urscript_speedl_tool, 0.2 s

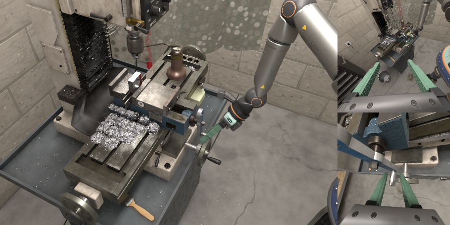R 134 858 686, -63 77 -8, 40 41 82, 36. L 210 453 136, -38 55 75, 92 21 32, 80. Camera 1755, 0 73 68, 100 -1 0

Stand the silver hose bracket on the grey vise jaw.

speedl(in_tool([-0.021, 0.010, -0.054, 0.00, 0.00, 0.00]), a=5) # right
rq_move(141) # right
speedl(in_tool([0.000, 0.000, 0.000, 0.00, 0.00, 0.00]), a=5) # left
rq_move(0) # left
